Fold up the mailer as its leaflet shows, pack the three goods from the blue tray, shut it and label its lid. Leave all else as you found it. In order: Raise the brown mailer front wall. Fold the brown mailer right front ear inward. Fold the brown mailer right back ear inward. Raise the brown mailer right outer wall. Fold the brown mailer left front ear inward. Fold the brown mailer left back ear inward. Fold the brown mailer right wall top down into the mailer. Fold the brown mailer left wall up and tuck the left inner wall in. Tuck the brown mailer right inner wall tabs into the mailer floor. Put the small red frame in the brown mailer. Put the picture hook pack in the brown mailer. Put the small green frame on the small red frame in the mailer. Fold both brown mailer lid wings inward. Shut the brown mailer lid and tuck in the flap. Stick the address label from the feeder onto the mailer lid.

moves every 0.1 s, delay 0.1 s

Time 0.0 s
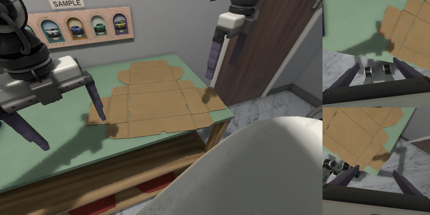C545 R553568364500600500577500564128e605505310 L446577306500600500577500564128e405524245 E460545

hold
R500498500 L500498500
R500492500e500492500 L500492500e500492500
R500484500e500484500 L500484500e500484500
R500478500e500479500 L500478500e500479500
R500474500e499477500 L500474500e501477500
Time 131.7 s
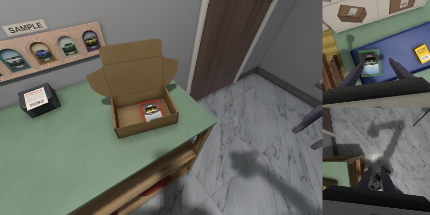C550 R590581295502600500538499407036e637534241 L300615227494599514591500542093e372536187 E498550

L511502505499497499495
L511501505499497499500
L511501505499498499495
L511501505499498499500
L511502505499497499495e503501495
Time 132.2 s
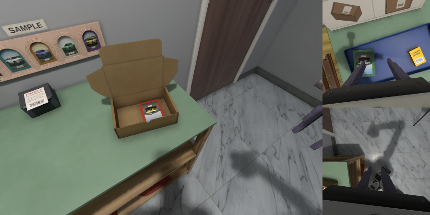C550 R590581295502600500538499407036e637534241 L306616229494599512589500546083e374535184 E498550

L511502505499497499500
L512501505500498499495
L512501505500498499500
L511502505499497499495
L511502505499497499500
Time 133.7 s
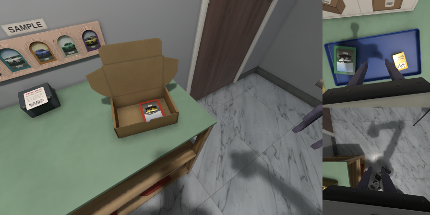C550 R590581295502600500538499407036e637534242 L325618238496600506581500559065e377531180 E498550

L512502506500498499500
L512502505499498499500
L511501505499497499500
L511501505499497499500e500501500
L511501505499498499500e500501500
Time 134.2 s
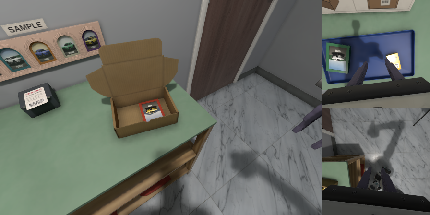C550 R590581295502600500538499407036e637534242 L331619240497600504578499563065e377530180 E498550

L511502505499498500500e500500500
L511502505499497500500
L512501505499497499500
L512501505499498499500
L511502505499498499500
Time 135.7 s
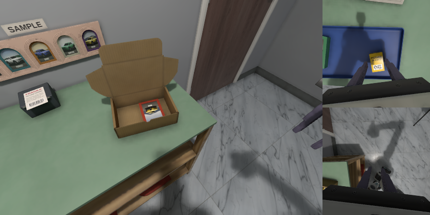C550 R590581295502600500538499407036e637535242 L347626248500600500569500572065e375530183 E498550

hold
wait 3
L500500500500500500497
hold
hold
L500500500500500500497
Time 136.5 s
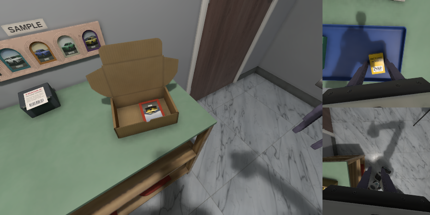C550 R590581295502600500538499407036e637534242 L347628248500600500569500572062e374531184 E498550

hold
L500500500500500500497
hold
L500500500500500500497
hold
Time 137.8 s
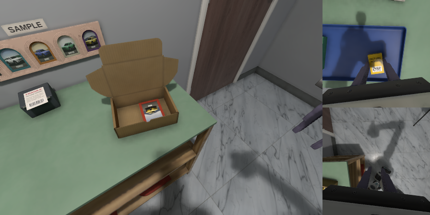C550 R590581295502600500538499407036e637534242 L347628248500600500569500572049e374531184 E498550

L500468500
L502458501
L504456504e505497493
L511463510500501500500
L520474517500503500500
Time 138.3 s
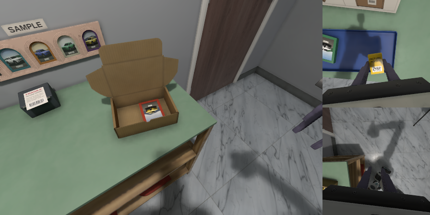C550 R590581295502600500538499407036e637534242 L348610249499600500569500572049e377528181 E498550

L529486525499504499500
L535494531500504499500
L538498533500505500500
L539499534500505500500e485505527
L540499534500505499500e484509533
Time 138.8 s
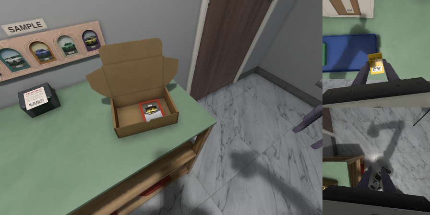C550 R590581295502600500538499407036e637534242 L366604264499600500575501566049e372528188 E498550

L540499534500505499500
L539499534501505500500
L539499534500505500500
L539499535500505499500
L539499534500505499500
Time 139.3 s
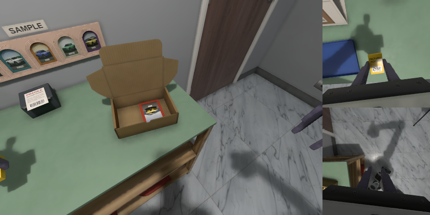C550 R590582295502600500538499407036e637534241 L387604283499600499581501559049e364532209 E498550

L539499534501505499500
L540499534501504499500
L540499534501505500500
L539499534501505500500
L539499534500505499500
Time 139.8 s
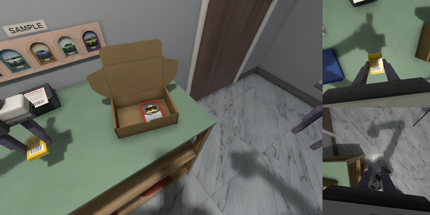C550 R590582295502600500538499407036e637534241 L409604301499600500586501551049e364537238 E498550

L539499534500505500500
L540499534501505500500
L540499533501505500500
L540499532501505499500e528502543
L541500532501505499500e530500540
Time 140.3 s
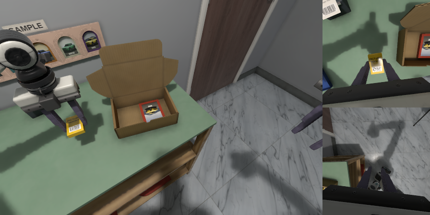C550 R590582295502600500538499407036e637534241 L431603320499600499590501543049e375540266 E498550

L542501531501504500500e532500537
L543502529501504500500
L543503528501505500500
L543504527500505499500
L542504526500504499500
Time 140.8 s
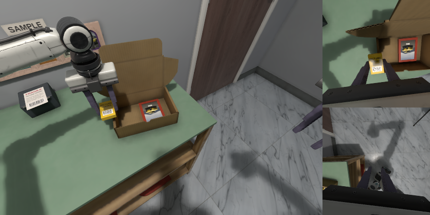C550 R590581295502600500538499407036e637534242 L451603334499600500593501536049e394540287 E498550

L538503524501503500500
L524502516502502500500
L510501507
L502500502
hold
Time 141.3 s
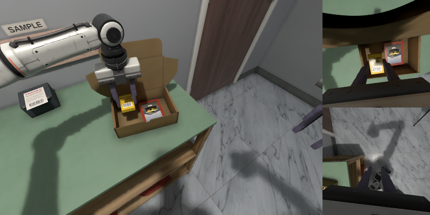C550 R590581295502600500538499407036e637534242 L467605344499600500595501531049e410541296 E498550

hold
hold
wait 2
L500519500e501506500
L500538500e503515500
L500547500e502520498
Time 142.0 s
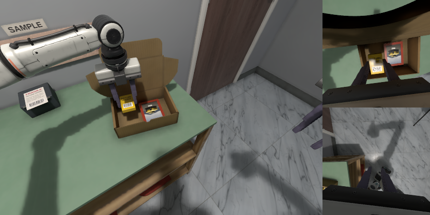C550 R590581295502600500538499407036e637534242 L467608344500600500595500531049e410542296 E498550

L500545500
L500534500
L500521500
L501509500
L500503500
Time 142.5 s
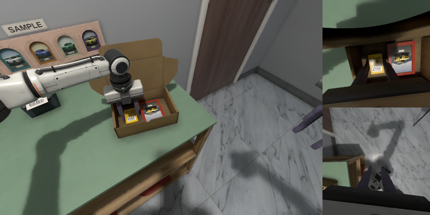C550 R590581295502600500538499407036e637534241 L467628344500600500595500531049e412551295 E498550

hold
hold
L500500500500500500510
hold
hold
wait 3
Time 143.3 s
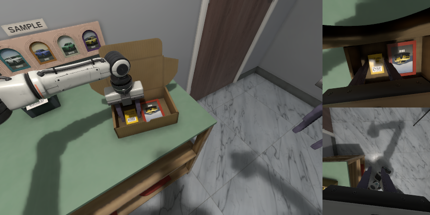C550 R590581295502600500538499407036e637534242 L467629344500600500595500531059e412552295 E498550

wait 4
L499496500
L500488500
L500473500
L500457500
L497451498e493475501
L490455495
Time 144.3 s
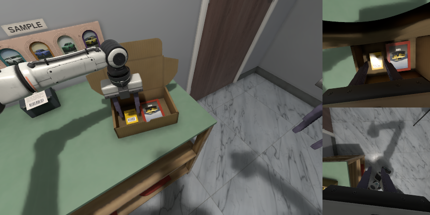C550 R590581295502600500538499407036e637534242 L467617344500600500595500531059e410547295 E498550

L478467489500500500500
L464482482501500501500
L455491476501500501500
L452494475501499501500
L452496474501499501500e458494465
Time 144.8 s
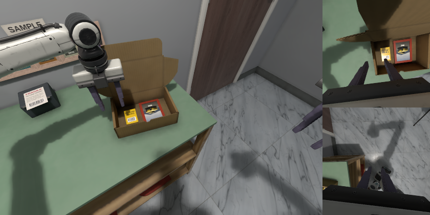C550 R590581295502600500538499407036e637534242 L453602337499600503595500531059e395540288 E498550

L453497473501500501500
L453497472501500501500
L454499472501499501500
L454501470501499501500
L455502469501500501500
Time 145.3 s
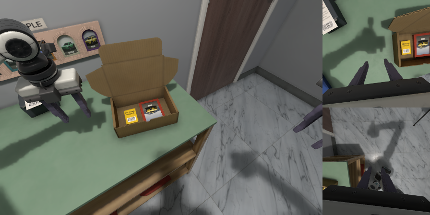C550 R590580295502600500538499407036e637534242 L427600322498600506595500532059e375537266 E498550

L456502468501500501500
L456503468501499501500
L456503468501499501500
L456503468501500501500
L456503468501500501500
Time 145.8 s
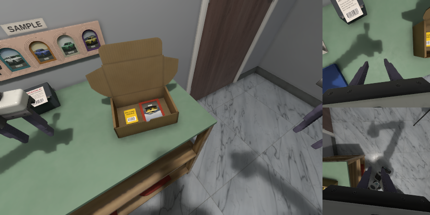C550 R590581295502600500538499407036e637534242 L403601305497599509594500533059e363536236 E498550

L456503468501499501500
L456503468501499501500
L456503468501499501500
L456503468501499501500e511495453
L456502468502500501500e515496455
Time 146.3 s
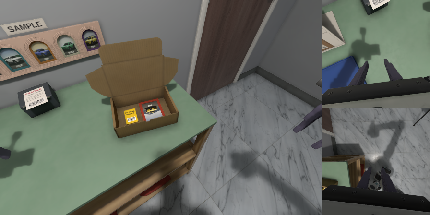C550 R590581295502600500538499407036e637534242 L379602287495599512594500534059e365531206 E498550

L456503468502500501500e516494460
L456503467501499501500e516496466
L456502469502499501500e515499471
L456503468
L456503468501500501500
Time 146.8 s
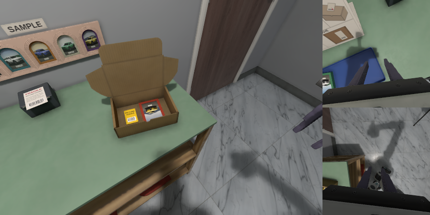C550 R590581295502600500538499407036e637534242 L355604270495599516594499535059e373530185 E498550

L456503467501499502500
L456502467502499502500
L456502468e507506490
L456503468501500501500e503509495
L456503469501499501500
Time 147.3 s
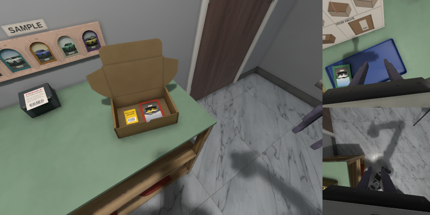C550 R590581295502600500538499407036e637534242 L331606252493598519593500536059e378530178 E498550

L456503468502499502500
L456503468
L456502469501499501500
L456503469501499501500
L461508472501500502500
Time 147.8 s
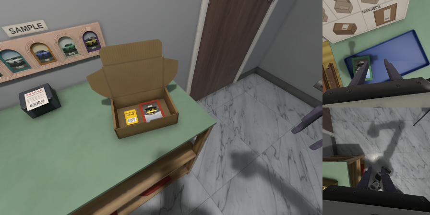C550 R590582295502600500538499407036e637534241 L307608234492597522593499537059e376535180 E498550

L470515480501500502500
L481516488
L490511494
L495505497
hold
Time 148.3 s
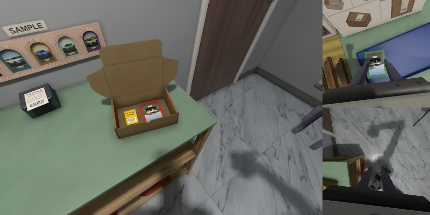C550 R590582295502600500538499407036e638534241 L294614224491597524593500537059e372540188 E498550

hold
hold
hold
L499504502500500500540
L498509504500500500540
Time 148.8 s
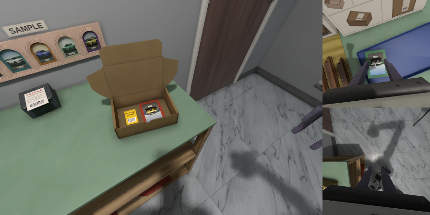C550 R590582295502600500538499407036e637534241 L293615224490597524593500537059e371540189 E498550

L498511505500500500540
L498512504500500500540
L499514503500500500522
L499516503
L499519502
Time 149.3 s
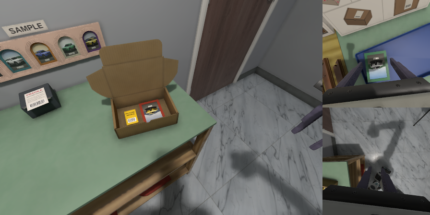C550 R590582295502600500538499407036e637534241 L292621226491597524593500537106e370542192 E498550

L500520500
L500513499
hold
L500500500
hold
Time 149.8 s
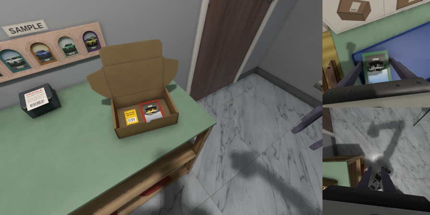C550 R590582295502600500538499407036e637534241 L292628226490597524593500537106e370546194 E498550

L500500500500500500495
hold
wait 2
L500501500500500500495
hold
L500500500500500500495
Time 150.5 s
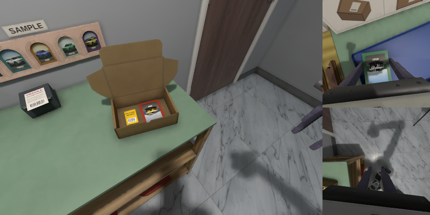C550 R590582295502600500538499407036e637534241 L292629226490597524593500537096e370546194 E498550

hold
hold
hold
L500483500500500500495
L500466501
L503456501
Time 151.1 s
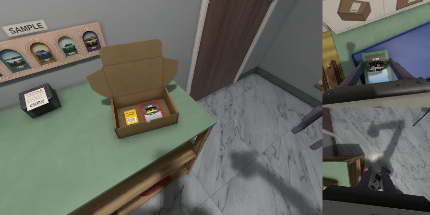C550 R590582295502600500538499407036e638534241 L292626226490597524593500537094e370545193 E498550

L506455504
L515463511
L525475518
L535487525501501500500
L541496530
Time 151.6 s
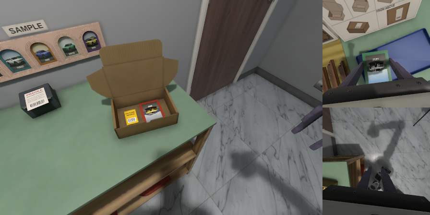C550 R590582295502600500538499407036e637534241 L298606231490597523593501537094e374536185 E498550

L544500532
L545500533500501498500
L545500532
L546500532e504499495
L545500533
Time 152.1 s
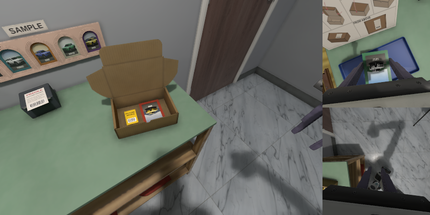C550 R590582295502600500538499407036e637534241 L321604248490597523593501536094e379532177 E498550

L545500533501501499500
L545500533
L545499532
L545499533e491500512
L545500532500501499500e488502518
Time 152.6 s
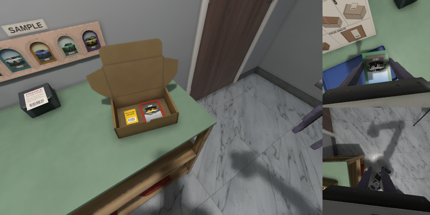C550 R590581295502600500538499407036e637534242 L346604265490597524594501535094e378529179 E498550

L544500532e486501522
L544499532500501500500e484502527
Re500499500 L544499532e484504531
L544500533e483505536
L545500532500501499500
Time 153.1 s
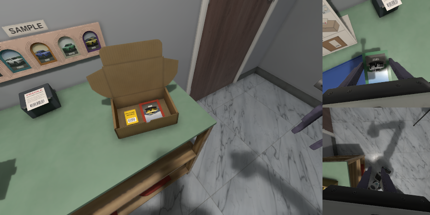C550 R590582295502600500538499407036e637534241 L370604283490597524594501534094e370531192 E498550

L545498533
L545500532
L544500532
L544499531
L544499531
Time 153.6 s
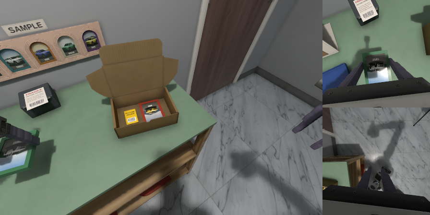C550 R590581295502600500538499407036e637534241 L394603301491597524594501533094e363534219 E498550

L544499532501501500500
L544500533
L545500532500501499500e517504558
L545499532
L545499531
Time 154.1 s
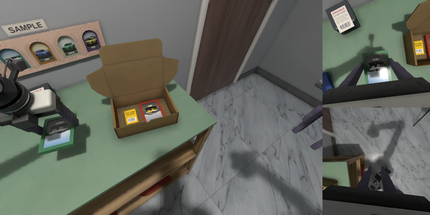C550 R590581295502600500538499407036e637534241 L418603318491597524595500532094e368538252 E498550

L546500529501501500500
L547500528
L548500527
L548501526
L548501525e540501534
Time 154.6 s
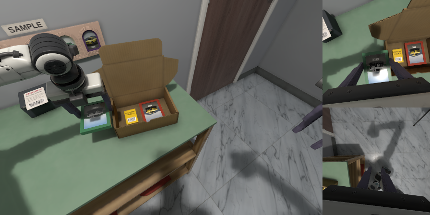C550 R590581295502600500538499407036e637534242 L443603334491597524595501532094e385540279 E498550

L549501524e541498530
L549501524
L549501525
L548501525501501499500
L546501523
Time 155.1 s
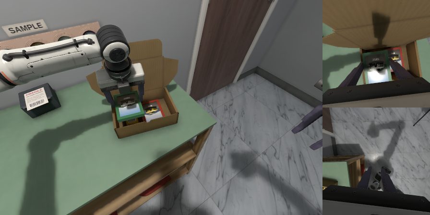C550 R590582295502600500538499407036e637534241 L470604347491597524595501532094e410541296 E498550

L542501520
L528500514
L512500508
L502499503
L500500501
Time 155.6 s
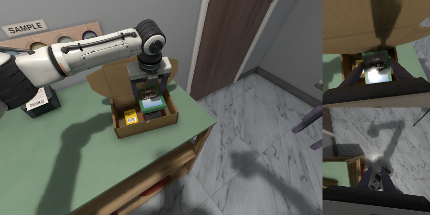C550 R590582295502600500538499407036e637534241 L488605356492597525595500531094e429542301 E498550

L500500500
hold
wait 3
L499499500
hold
hold
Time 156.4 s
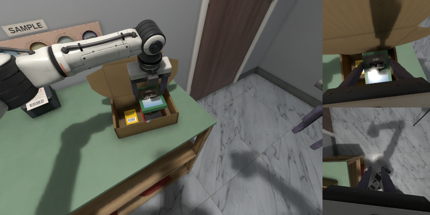C550 R590582295502600500538499407036e637534241 L488605356492597525595500531094e429542301 E498550

hold
L500516500e500503500
L500533500
L500540500
L500536500
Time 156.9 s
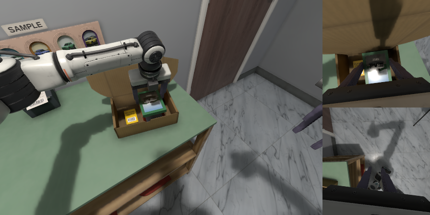C550 R590581295502600500538499407036e637534241 L488613356492597525595500531094e429544301 E498550

L500527499
L500518499
L500509500
hold
hold
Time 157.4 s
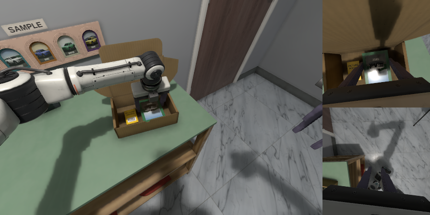C550 R590581295502600500538499407036e637534242 L488624356492597525595500531094e430551300 E498550

L500500500500500500511
hold
hold
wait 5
L500499500
L500493500
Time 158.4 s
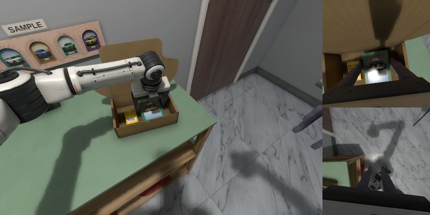C550 R590581295502600500538499407036e637534242 L488624356492597525595500531105e430551300 E498550

L500483500
L500467500
L499456499499501500500e496476503
L495458493499505500500e488476501
L489468485498509501500
